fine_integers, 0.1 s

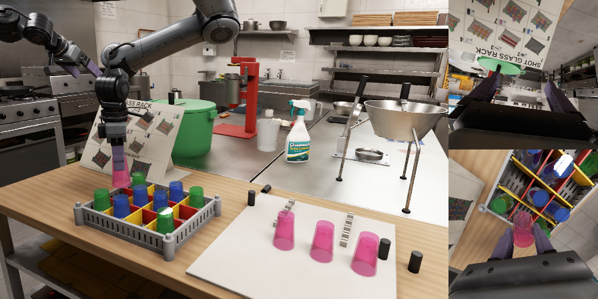R 232 26 997, 0 -1 -100, -77 -64 0, 42. L 423 309 1216, 77 0 -64, 0 100 0, 94. Base. Camera -406 -550 1307, 88 36 -31, 38 -92 3
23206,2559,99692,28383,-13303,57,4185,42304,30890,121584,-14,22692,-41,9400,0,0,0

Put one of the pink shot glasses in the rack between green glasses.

23123,2612,95892,28415,-13312,58,2791,42303,30878,121613,-13,22690,-45,9400,-20,14,0
